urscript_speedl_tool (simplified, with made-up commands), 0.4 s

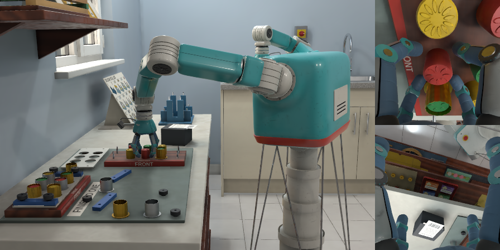R 326 200 1902, 0 100 0, -53 0 -85, 126, tips 0 -73 123, 72 0 123, 0 72 123, -72 0 123. L -161 408 1517, 0 100 0, -67 0 74, 50, tips 0 32 123, 32 0 123, 0 -32 123, -32 0 123. Base. Camera 457, 0 20 98, 100 2 0

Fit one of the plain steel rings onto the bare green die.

right: speedl(in_tool([0.000, 0.000, 0.000, 0.00, 0.00, 0.00]), a=5)
right: rq_move(0)
right: set_thumb([0.000, 0.000, 0.000])
right: set_index([0.000, 0.000, 0.000])
right: set_middle([0.000, 0.000, 0.000])
right: set_ring([0.000, 0.000, 0.000])
left: speedl(in_tool([-0.042, 0.125, -0.101, 0.00, 0.00, 0.00]), a=5)
left: rq_move(153)
left: set_thumb([0.000, 0.000, 0.000])
left: set_index([0.000, 0.000, 0.000])
left: set_middle([0.000, 0.000, 0.000])
left: set_ring([0.000, 0.000, 0.000])
set_base([0.000, 0.000, 0.000])
